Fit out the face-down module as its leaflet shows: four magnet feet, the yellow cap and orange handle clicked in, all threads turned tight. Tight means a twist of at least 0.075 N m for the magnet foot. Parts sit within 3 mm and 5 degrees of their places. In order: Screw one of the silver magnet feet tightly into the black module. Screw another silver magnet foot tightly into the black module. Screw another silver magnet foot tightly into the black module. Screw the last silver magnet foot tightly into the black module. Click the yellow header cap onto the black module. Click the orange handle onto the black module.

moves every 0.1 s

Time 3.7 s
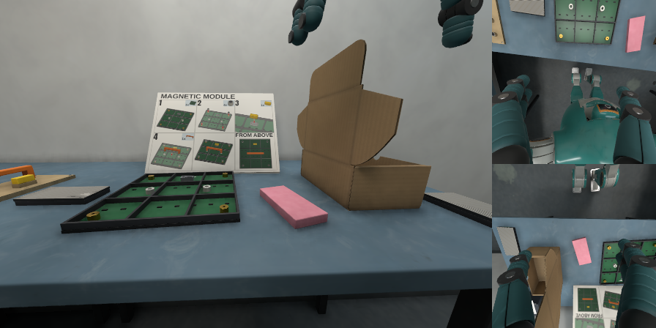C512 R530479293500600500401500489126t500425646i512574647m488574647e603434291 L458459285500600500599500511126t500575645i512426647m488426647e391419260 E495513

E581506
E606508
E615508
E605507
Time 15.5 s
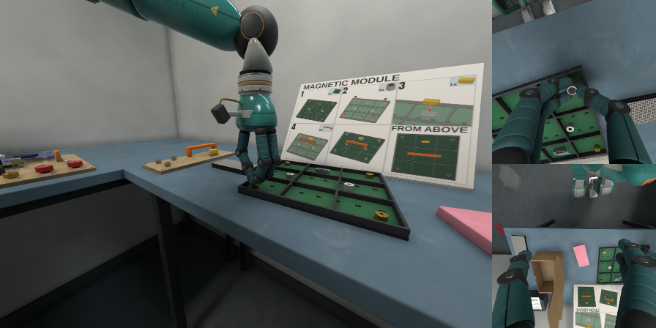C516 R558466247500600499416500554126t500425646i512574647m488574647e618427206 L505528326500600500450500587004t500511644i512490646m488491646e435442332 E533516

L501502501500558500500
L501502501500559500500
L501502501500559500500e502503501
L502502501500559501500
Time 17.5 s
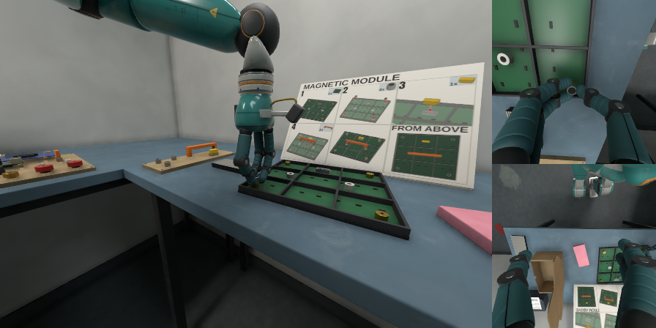C516 R558466247500600499416500554126t500425646i512574647m488574647e618427206 L505528324500600500436500424004t500511644i512490646m488491646e433448333 E533516

L499501501500559500500e498502500
L499501501500555501500
L500501501500535501500
L500501500500512500500
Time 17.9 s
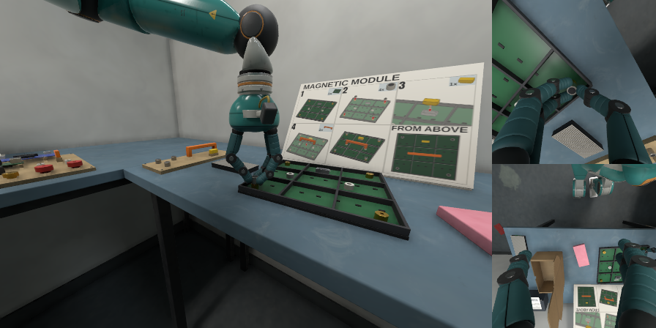C516 R558466247500600499416500554126t500425646i512574647m488574647e618427206 L504528325500600500401500486004t500511644i512490646m488491646e433449333 E533516

hold
L500501500500500500500
hold
Lt500493497i500507497m500505498
L500500500t500498499i500502499m500502499
L500499500500498500500t500501500i500499500m500499500
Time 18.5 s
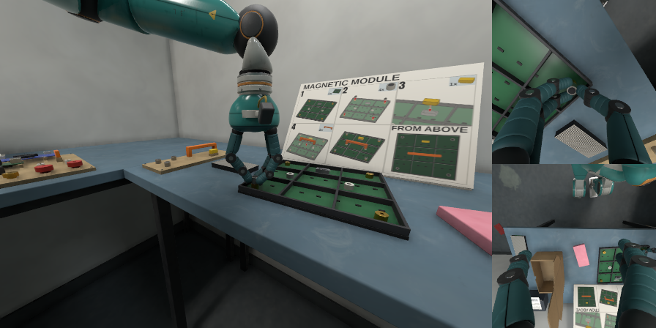C516 R558466247500600499416500554126t500425646i512574647m488574647e618427206 L504528325500600500401500488005t500512644i512489646m488491646e433449333 E533516

L500499499500494500500t500502500i500498500m500498500
L500499499500486500500t500503500i500497500m500497500
L500499499500469500500t500504500i500496500m500496500e502495499
L501500499500453500500t500503500
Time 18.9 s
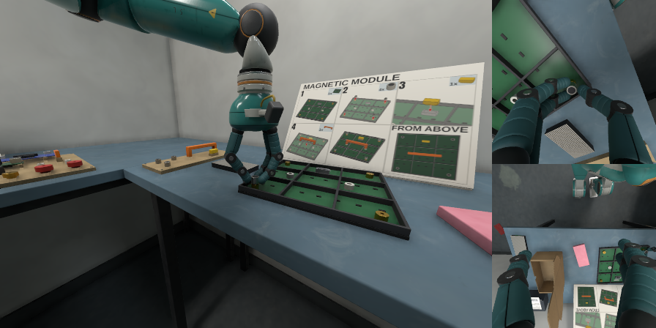C516 R558466247500600499416500554126t500425646i512574647m488574647e618427206 L504528325500600500407500464011t500515644i512486646m488487646e433448333 E533516

L501500499500445499500t500501500
L501500500500444499500e500499500
L501500500500443500500t500501500i500499500m500498500
L501500500500444500500t500502501i500498501m500497501e502497500
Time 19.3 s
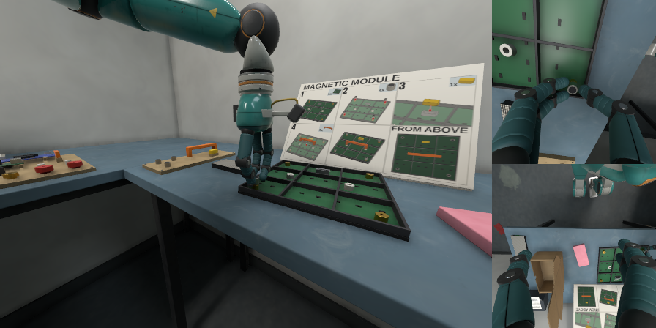C516 R558466247500600499416501554126t500425646i512574647m488574647e618427206 L505528324500600501464500407014t500516644i512484646m488485646e434448333 E533516

L501500500500444500500
L501499501500443499500t500502501e501497499
L501500501500443499500i500499500m500499500
L501500500500443500500e503495499
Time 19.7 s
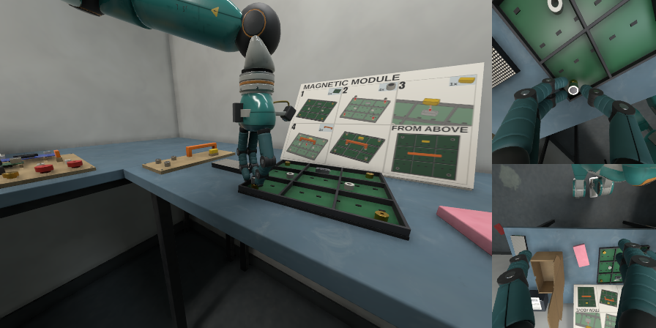C516 R558466247500600499416500554126t500425646i512574647m488574647e618427206 L505528325500600501546501411019t500518645i512483647m488483647e434446333 E533516

L501500500499443500500
L500500501500443499500
L500500502500443500500
L500500501500443500500e503495499
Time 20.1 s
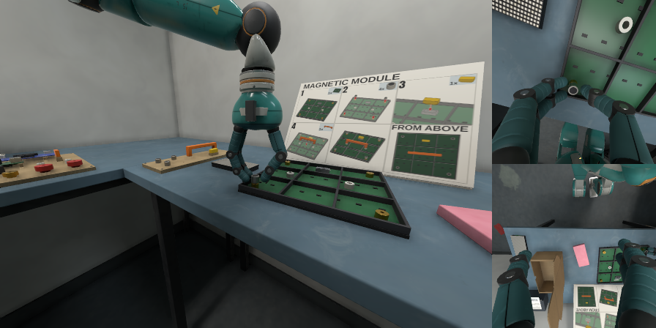C516 R558466247500600499416500554126t500425646i512574647m488574647e618427206 L505527325500600500597500477019t500518645i512482647m488482647e435445333 E533516

L500500501500444500500
L500500501500444500500
L499501501500444500500
L499500501500443500500e500496499
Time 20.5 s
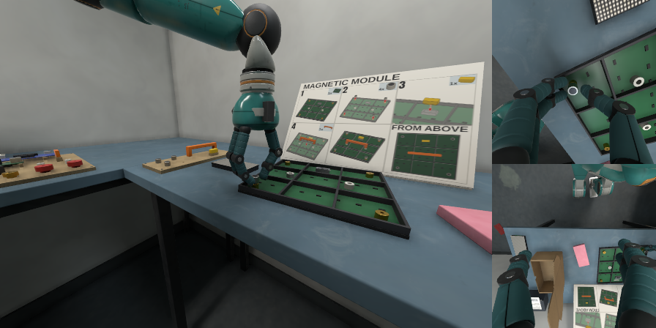C516 R558466247500600499416500554126t500425646i512574647m488574647e618427206 L505528325500600500582500557019t500519645i512482647m488482647e435444332 E533516

L499500500500443499500
L500500500500443499500
L499500500500443500500e501496499
L499500500500444500500
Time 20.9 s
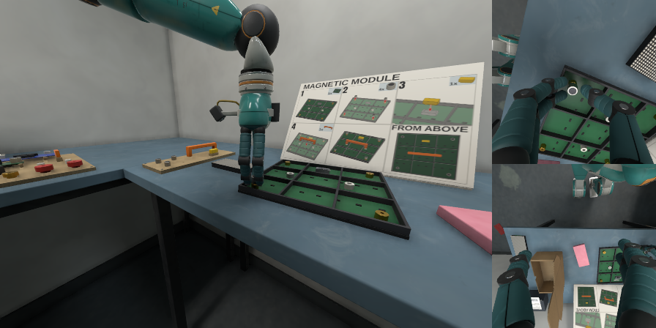C516 R558466247500600499416501554126t500425646i512574647m488574647e618427206 L505528326500600500510500599019t500519645i512482647m488482647e435443332 E533516

L499500499499444500500
L499500499499443500500e501496499
L499500500500443500500
L500500500500447500500
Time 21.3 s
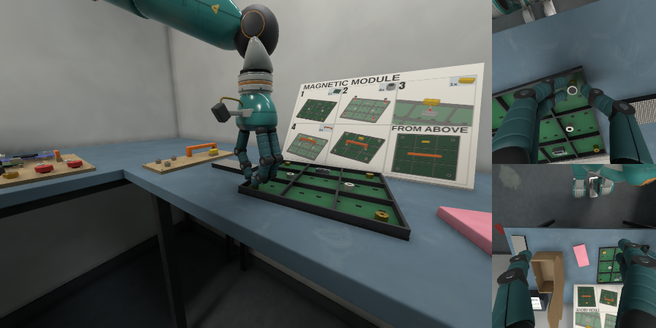C516 R558466247500600499416501554126t500425646i512574647m488574647e618427206 L504528325500600500432500574019t500519645i512482647m488482647e435441331 E533516

L499501499500467500500
hold
L500500500500498500500
hold
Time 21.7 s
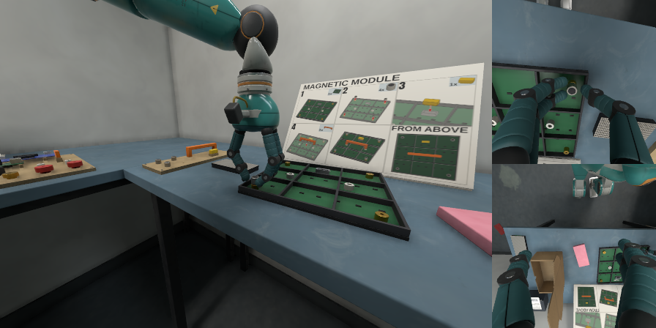C516 R558466247500600499416501554126t500425646i512574647m488574647e618427206 L504528325500600500414500551019t500519645i512482647m488482647e435442332 E533516

hold
Lt500496500i500505500m500504500
L500500501t500495500m500505500
Li500505500m500505500
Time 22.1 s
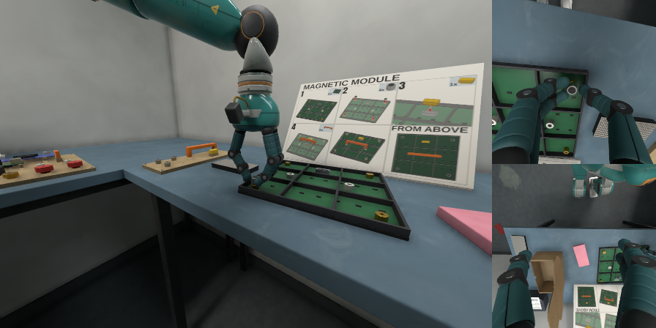C516 R558466247500600499416500554126t500425646i512574647m488574647e618427206 L504528325500600500414500551012t500515645i512486647m488486647e435442332 E533516

Li500502500m500502500
Lt500497499i500504499m500503499
Lt500493497i500507497m500506498
L500500500500501500500
L500500500500505500500t500495498i500505498m500504498
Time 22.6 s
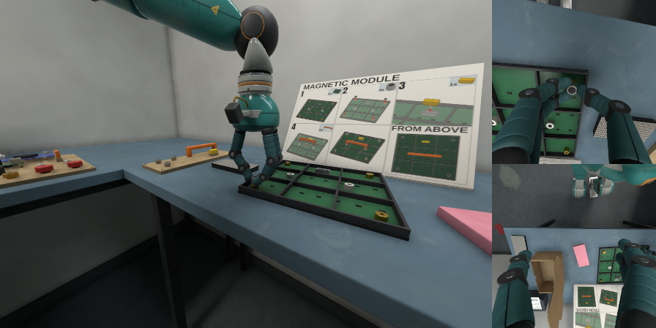C516 R558466247500600499416500554126t500425646i512574647m488574647e618427206 L504528325500600500415500552006t500512644i512488646m488489646e435442332 E533516

L500499501500518500500t500494498i500505498m500504498e501498499
L500499501500531500500t500493497i500506498m500505498
L501499501500543500500
L501499501500551500500t500493497i500507498
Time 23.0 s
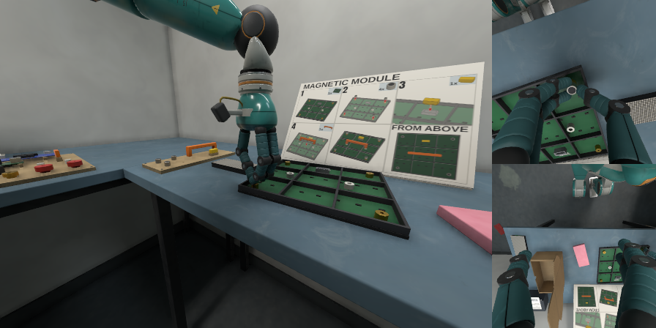C516 R558466247500600499416500554126t500425646i512574647m488574647e618427206 L505528326500600500452500587006t500512644i512489646m488489646e435442332 E533516

L502500501500554500500t500492497m500506498e501501501
L502500501500555500500t500490496i500508497m500507497
L502499500501555500500t500489495i500509496m500508497
L502500499501555500500e501503501
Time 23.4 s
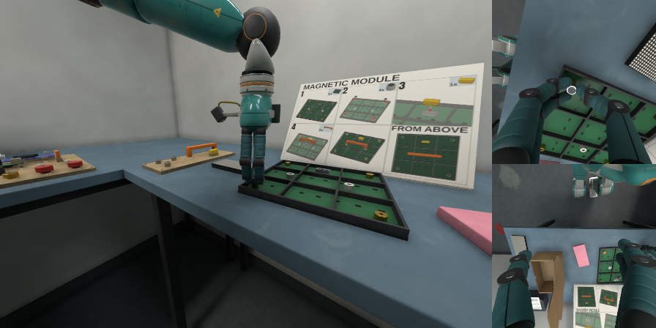C516 R558466247500600499416501554126t500425646i512574647m488574647e618427206 L505528326500600500531500595005t500511644i512489646m488490646e435443332 E533516

L501500499500555500500m500508497
L501499499500555500500e501501500
L501500499500555500500
L501500499500555500500
